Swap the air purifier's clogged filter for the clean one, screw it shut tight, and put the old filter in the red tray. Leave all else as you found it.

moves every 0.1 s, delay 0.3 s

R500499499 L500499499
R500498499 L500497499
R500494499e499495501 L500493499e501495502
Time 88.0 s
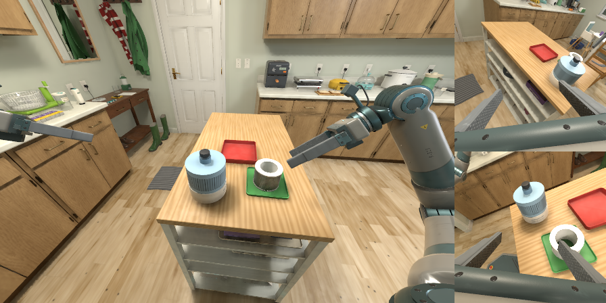C535 R548571342426567507541537583128e643589304 L385564361569555546570462439128e344573259

R501488499e499489501 L501487499e501489502
R501481499e499482500 L501481499e501482501
R501475498e499477501 L501476498e501476501
R500470498e499471502 L500470498e501472502
R500467498e499469503 L500466499e501470503
R500467499e499469503 L500467499e501470504
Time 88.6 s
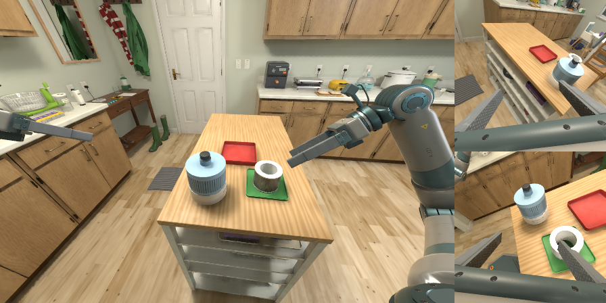C535 R548571342426567507541537583128e643588304 L385564361569555546570462439128e344572259

R500468499e499470503 L500469499e501471503
R500471499e499472502 L500471499e501473502
R500472499e499474501 L500472499e501474502
R500473499e499474501 L501473499e501474502
R500473499e499474501 L501473499e501474502
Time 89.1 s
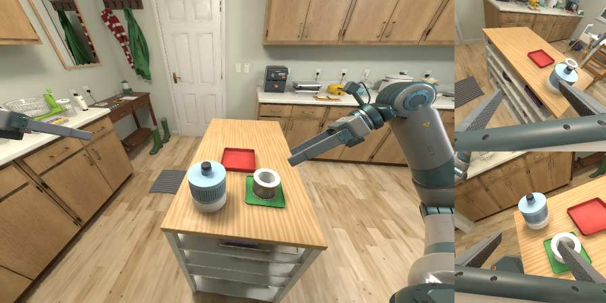C535 R548569342426567507541537583128e643588304 L385562361569555546570462439128e344572259

R500473499e499475501 L500473498e501474502
R501473498e499475501 L500473498e501474501
R501474498e499475501 L500474498e501474501
R500474498e499475501 L500473499e501474502
R500474499e499474501 L500472499e501474502
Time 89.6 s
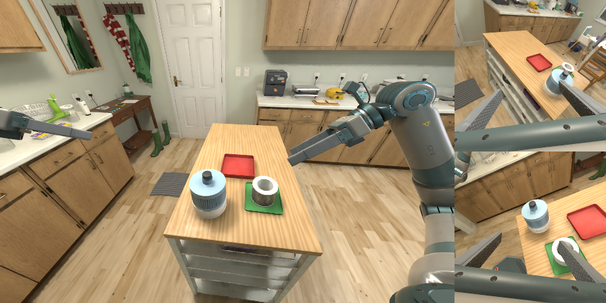C535 R548569342426567507541537583128e643586304 L385562361569555546570462439128e344571259

R500473499e499474501 L500472499e501474503
R500473499e499474501 L501473499e501474502
R500474499e499475501 L501474499e501474502
R500477498e499478500 L501477499e501476501
R501483498e499483499 L500483498e500481500
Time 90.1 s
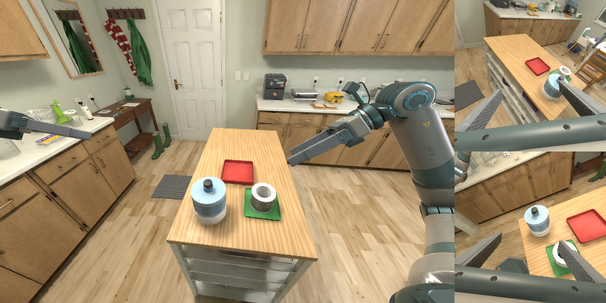C535 R548569342426567507541537583128e643587304 L385562361569555546570462439128e344571259

R501489498e499490499 L500489498e501488500
hold
hold
hold
hold
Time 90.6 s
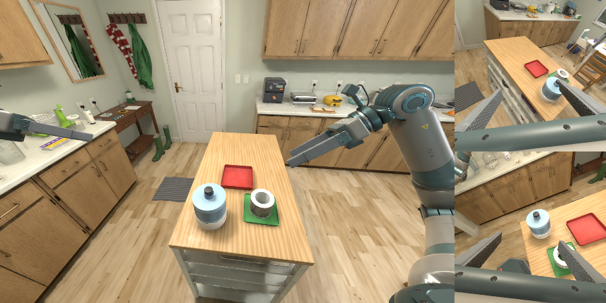C535 R548571342426567507541537583128e643589303 L385564361569555546570462439128e344573258

hold
hold
R500499499 B498496497
B493486489
B485472478
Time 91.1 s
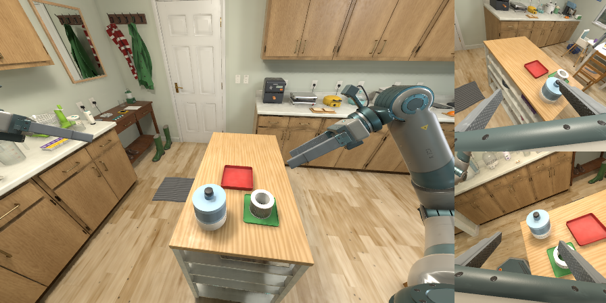C535 R548571342426567507541537583128e643589303 L385564361569555546570462439128e344573258

B478460469
B475454464
B476455465
B480464472
B488478482
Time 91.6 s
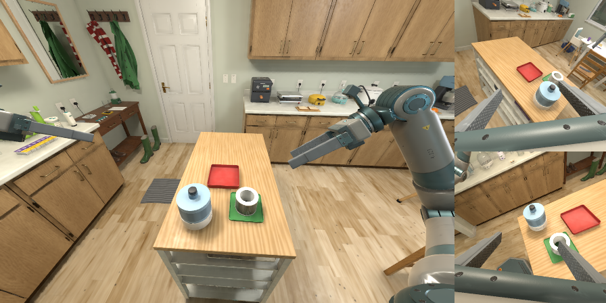C535 R549571342426567507541537583128e644589302 L387564360570555546570462439128e344573258

hold
hold
hold
hold
hold
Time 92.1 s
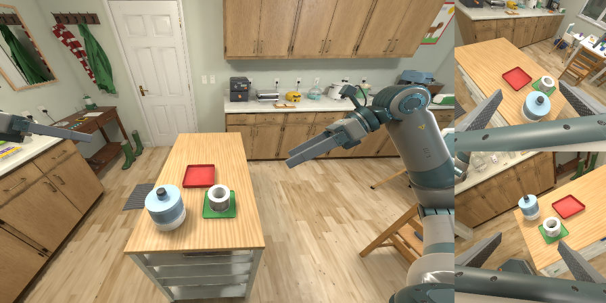C535 R547571343426567507541537583128e642589305 L384565361569555546570462440128e343573259

hold
hold
hold
hold
hold
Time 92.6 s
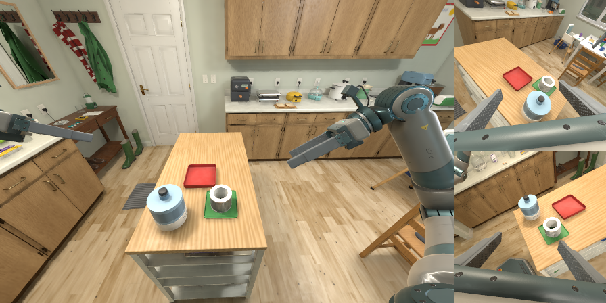C535 R548571342426566507541537583128e642589303 L385564361569555546570463439128e343573258

hold
hold
R489505500501498498460 L499510493500497503500
R474511502501496495460 L496523488499494505500
R456517504502494491460 L492538480498490508500
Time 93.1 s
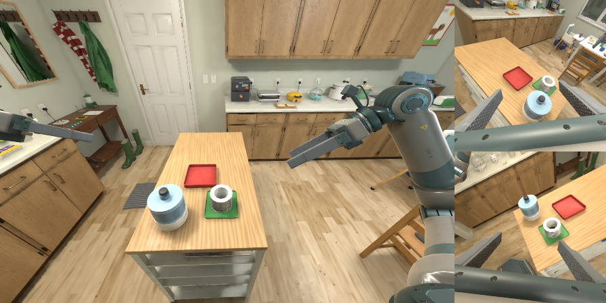C535 R548571342426567507541537583128e643589303 L385564361569555546570462439128e344573258

R446520505502493489467e452501556 L490547476498488510500
R441522506503492488500 L489552472498487512500
R440523506503492488500 L490554471498487513500
R441523506503492488500e440495550 L490553470498487513500
R441524506503492488500e443491544 L491554470498487513500
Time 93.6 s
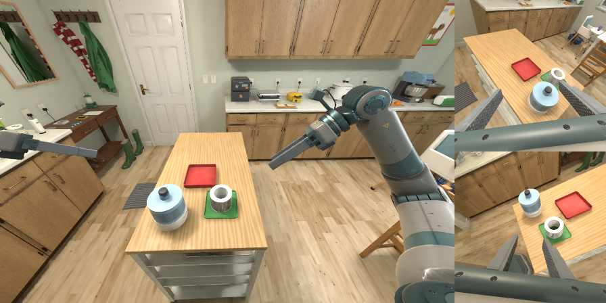C535 R530579345434575502538530587056e629589321 L383581353554564554582471452128e339576242

R441524506503492488500e444483540 L490553470498487512500
R441524507503493488500e443482536 L490553470498486512500
R441523507503493488500e442478533 L490552471498487512500
R442523508503492488500e440479529 L492549472498488512500
R443523508503492489500e437485524 L494540477498490510500
